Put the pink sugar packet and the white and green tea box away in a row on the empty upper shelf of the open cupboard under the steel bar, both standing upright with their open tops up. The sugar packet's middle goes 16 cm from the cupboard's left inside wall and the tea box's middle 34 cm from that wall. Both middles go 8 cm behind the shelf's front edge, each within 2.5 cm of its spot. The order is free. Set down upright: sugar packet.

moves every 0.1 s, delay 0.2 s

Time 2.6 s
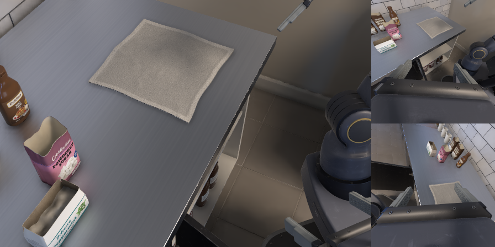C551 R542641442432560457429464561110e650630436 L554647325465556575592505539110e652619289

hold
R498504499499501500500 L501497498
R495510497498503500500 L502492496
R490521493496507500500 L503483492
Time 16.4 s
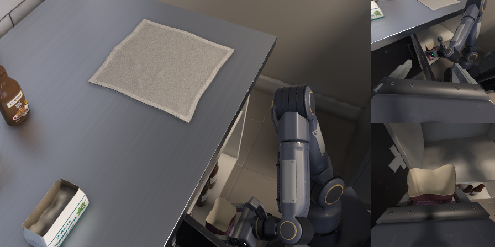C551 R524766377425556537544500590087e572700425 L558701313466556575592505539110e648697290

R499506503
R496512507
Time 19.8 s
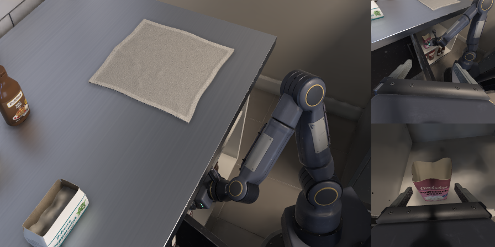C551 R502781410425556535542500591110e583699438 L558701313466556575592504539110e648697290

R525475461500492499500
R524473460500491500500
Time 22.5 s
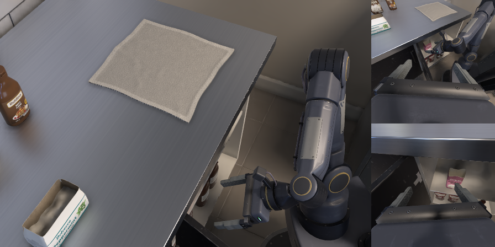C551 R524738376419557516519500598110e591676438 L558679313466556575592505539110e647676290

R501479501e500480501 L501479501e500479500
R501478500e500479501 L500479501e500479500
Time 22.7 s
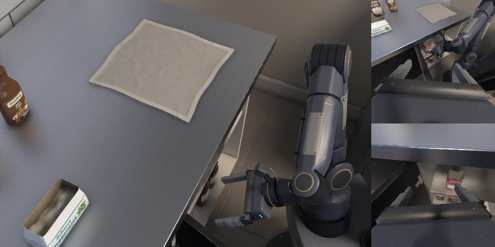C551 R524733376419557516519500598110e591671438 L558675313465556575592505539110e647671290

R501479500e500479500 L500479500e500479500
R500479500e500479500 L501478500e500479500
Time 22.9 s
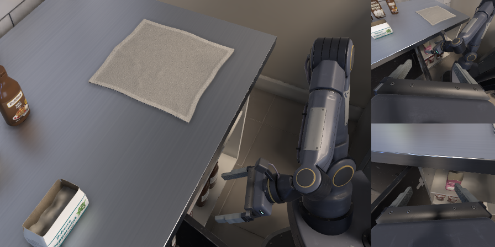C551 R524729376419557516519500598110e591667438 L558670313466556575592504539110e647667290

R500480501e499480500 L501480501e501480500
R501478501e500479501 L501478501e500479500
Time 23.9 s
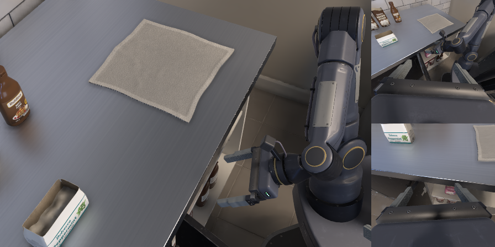C551 R524710376419557515519500598110e589648437 L558652313465556575592505539110e648648290

hold
hold
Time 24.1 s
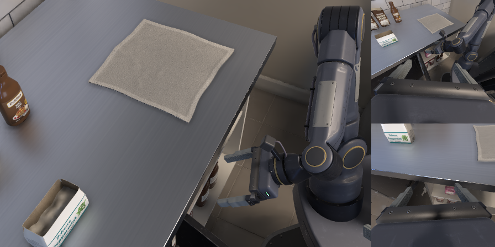C551 R524710376419557516519500598110e589648437 L558652313465556575592505539110e648648290

R494496499500498500500
R485492498500496500500
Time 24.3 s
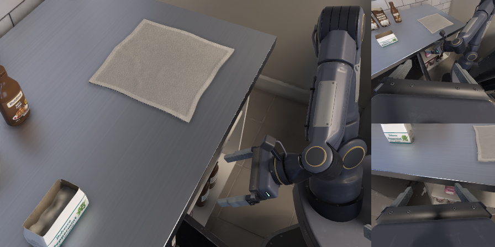C551 R524710376419557516519500598110e589648437 L558652313465556575592505539110e648648290

R471486496500494500500
R460480493500491500500
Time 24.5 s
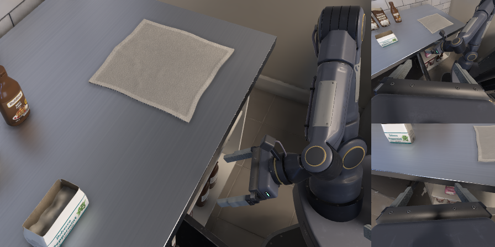C551 R522709376419557514517500599110e590648438 L558652313465556575592505539110e648648290

R452478492500489500500
R449478493499487500500
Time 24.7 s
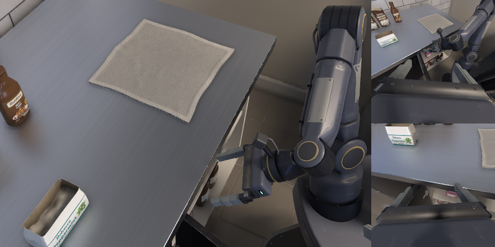C551 R515706374419557510512500599110e589648438 L558652313465556575592505539110e648648290

R447479494499484500500
R447481495500482500500
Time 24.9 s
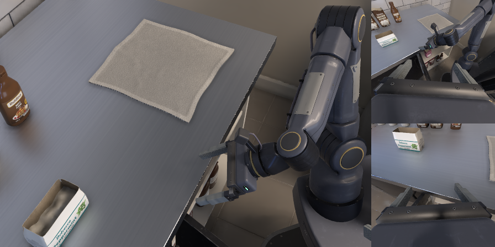C551 R505702373418557504504500600110e588648438 L558652313465556575592505539110e648648290

R448484496500481500500
R451486498500480500491
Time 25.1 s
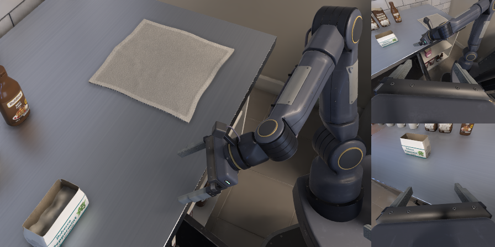C551 R494698372419558494492500600110e585649438 L558652313465556575592505539110e648648290

R455489500500480500500
R459491501500480500500e469516510
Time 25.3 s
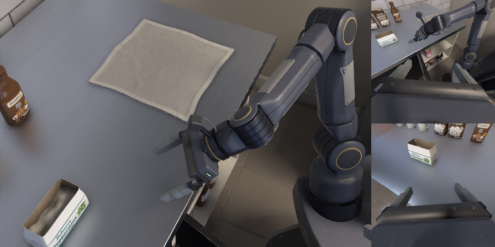C551 R483695371421559483479500598110e581650438 L558652313465556575592505539110e648648290

R463494502500480500500
R466497504500480500500
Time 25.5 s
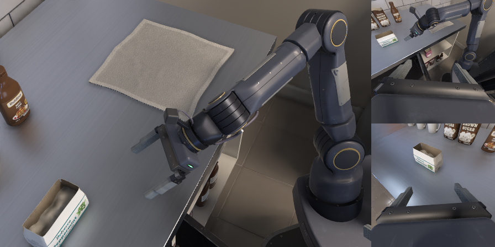C551 R473693371424559472465500594101e574653440 L558652313465556575592505539110e648648290

R469499504500480500500
R471500505500480500500
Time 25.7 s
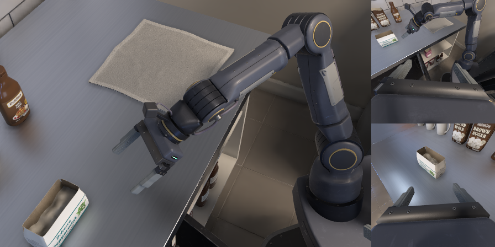C551 R465692371430559461451500587101e566659443 L558652313465556575592505539110e648648290

R474501505501481500500e457540511
R476502506501481500500e458542505
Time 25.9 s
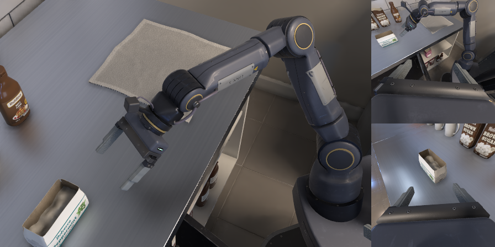C551 R458692372437560451439500579101e558666446 L558652313465556575592505539110e648648290

R480503507501483500500
R485504506501486500500 L501500500
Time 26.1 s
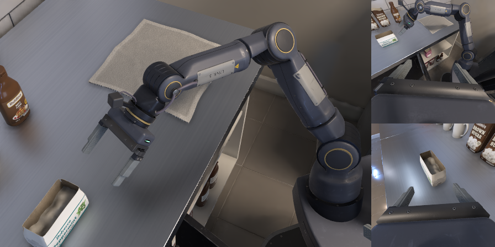C551 R453693373444560443429500570101e549675447 L558652313465556575592505539110e648648290

R490502504500490500500
R494501502500494500500
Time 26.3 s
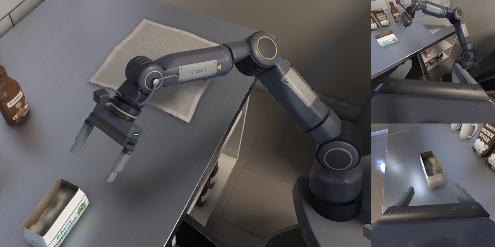C551 R449694375450561438422500563101e546678447 L558652313465556575592505539110e648648290

Re493509496
R500499500500499500500
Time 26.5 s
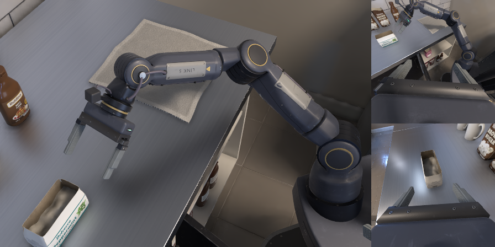C551 R447694376456561434417501556101e540683444 L558652313465556575592505539110e648648290

R501499500
hold
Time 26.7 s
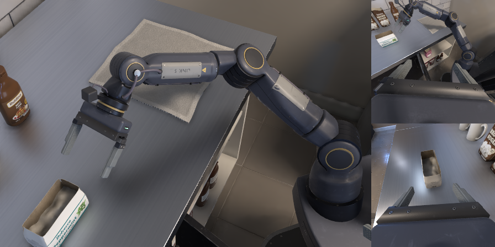C551 R446695376457561433416500554101e539685444 L558652313465556575592505539110e648648290

R501500499500501500505
R500502496501502500500
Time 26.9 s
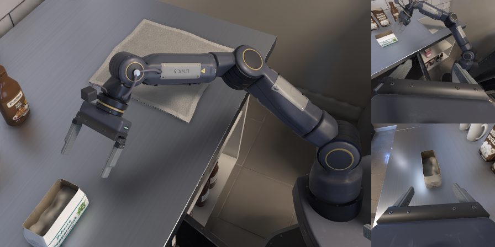C551 R446695376457561433416501554101e539685444 L558652313465556575592505539110e648648290

R499506491502504500500
R493511482503504499500
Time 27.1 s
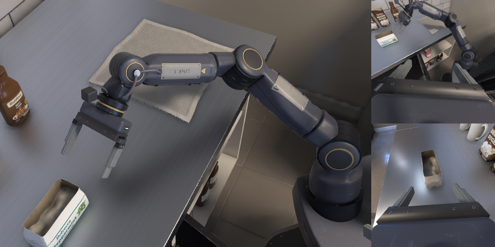C551 R446695376457561434416501555101e539685444 L558652313465556575592505539110e648648290

R486516476503504499500
R482518472
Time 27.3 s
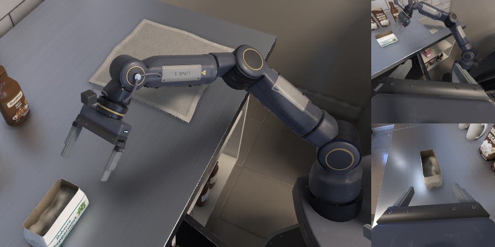C551 R445697373455562436418500557101e538684441 L558652313465556575592505539110e648648290

R482516473
R482515474
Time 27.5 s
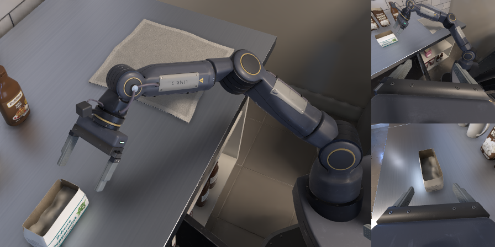C551 R442701368454564438419499559101e535687435 L558652313465556575592505539110e648648290

R483514476500500500466
R487511482
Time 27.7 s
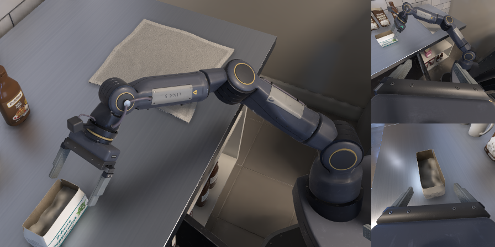C551 R437704362454564438420500559106e531690429 L558652313465556575592505539110e648648290

R493506489
R497502495
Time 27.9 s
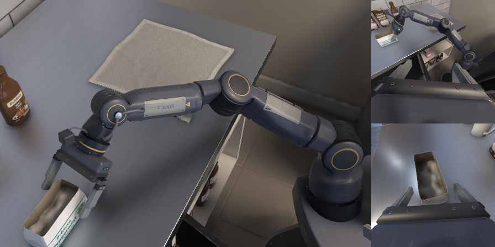C551 R434707357455564438419500559106e529693422 L558652313465556575592505539110e648648290

hold
hold
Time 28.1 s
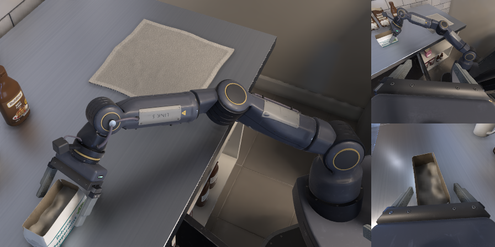C551 R432709355454564438419500559101e528693420 L558652313465556575592505539110e648648290

hold
hold
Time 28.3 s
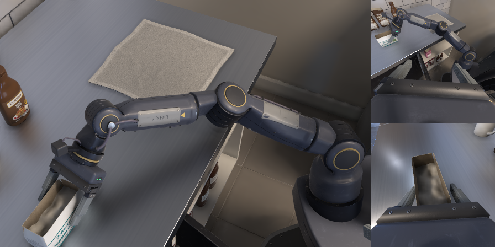C551 R432709355454564438420500559074e528693420 L558652313465556575592505539110e648648290

hold
R501499501500500500497
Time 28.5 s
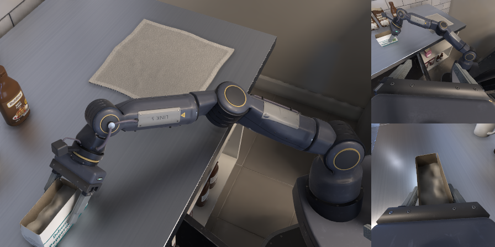C551 R432709355454564438420500559072e528693420 L558652313465556575592505539110e648648290

hold
hold
R501499500500500500497
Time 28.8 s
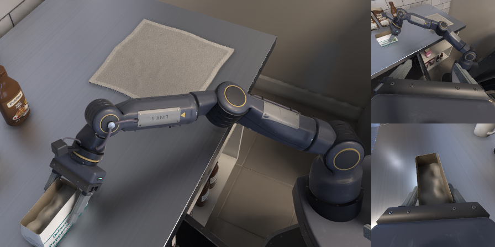C551 R432709355454564438419500559070e528693420 L558652313465556575592505539110e648648290

hold
R502499500500501501497
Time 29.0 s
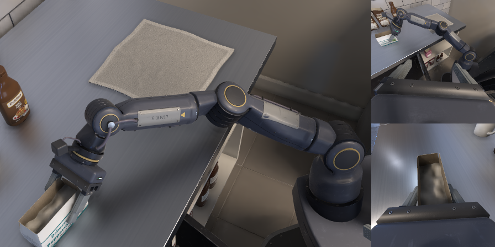C551 R432709355454564438419500559067e528693420 L558652313465556575592505539110e648648290

hold
R501499500500500500500
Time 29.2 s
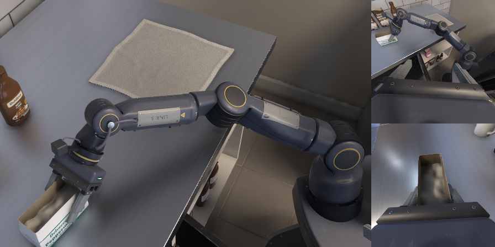C551 R432709355454564439420499560066e528693421 L558652313466556575592504539110e648648290

R500496501500500500497
R501488501
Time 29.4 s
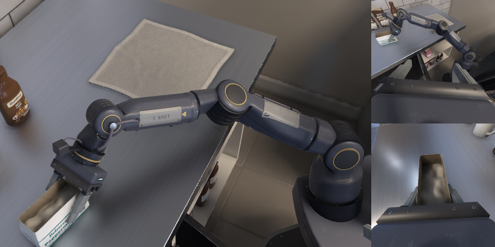C551 R432709355454564439420499560066e528693421 L558652313465556575592505539110e648648290

R505478502499503500500
R512471502499508500500
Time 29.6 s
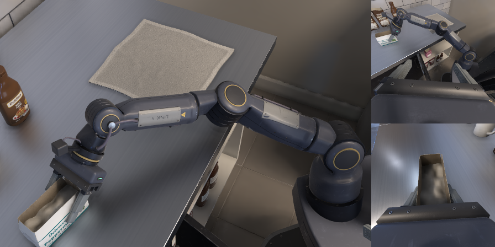C551 R432707355454564439420499560065e529693420 L558652313466556575592504539110e648648290

R519474505500514500500
R525484506500517500500
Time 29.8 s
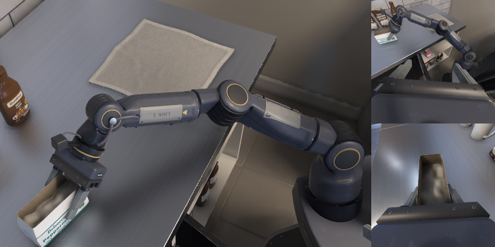C551 R434702355451564441423500564065e531689421 L558652313466556575592504539110e648648290

R532494508500518500500
R538499510499518500500e539457524
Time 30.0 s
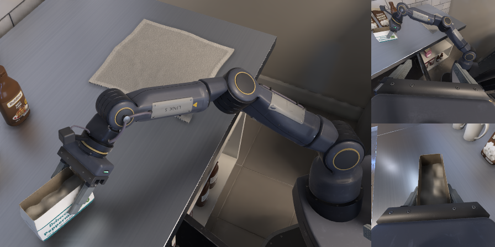C551 R439698357444564448432500573065e536682428 L558652313466556575592505539110e648648290

R545499512499519500500e546454517
R550500514500518500500
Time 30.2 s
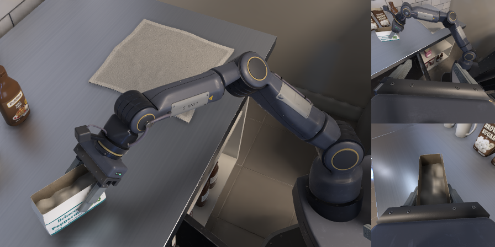C551 R446698359437564455442500581065e544673433 L558652313466556575592504539110e648648290

R552502515500517499500
R553502517500516499500
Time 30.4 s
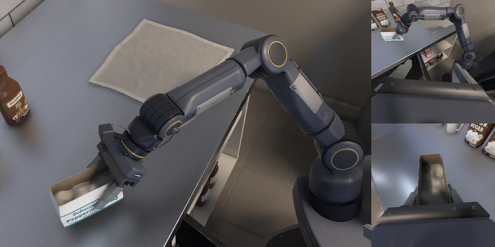C551 R457698362431563464454500589065e555663436 L558652313466556575592504539110e648648290

R552502517500514499500
R553501516500513500500
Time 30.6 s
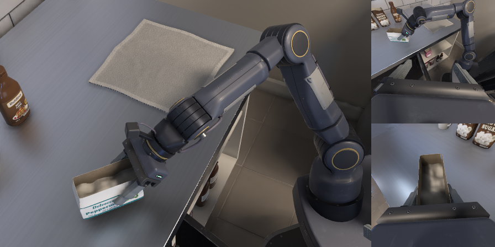C551 R468698365428563473465500594065e565656437 L558652313466556575592504539110e648648290

R554502517500513500500
R553502517500513499500
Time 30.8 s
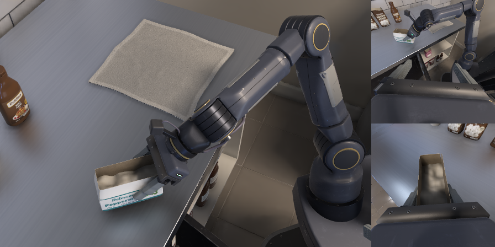C551 R479699369425563480474500597065e576652438 L558652313466556575592504539110e648648290

R554502517500512499500
R555501516500512499500
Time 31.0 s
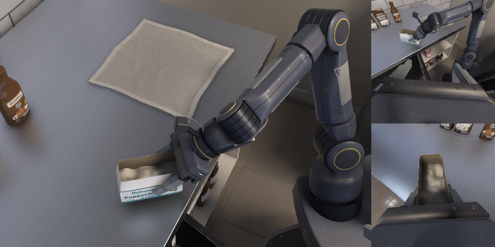C551 R489699373424563487483500599065e585649438 L558652313466556575592504539110e648648290

R555501517500512499500
R554502517500511499500
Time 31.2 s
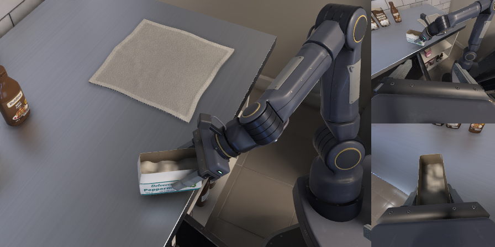C551 R501700376423563493492500600065e595648440 L558652313466556575592504539110e648648290

R555502517500511500500
R553502516500511500500
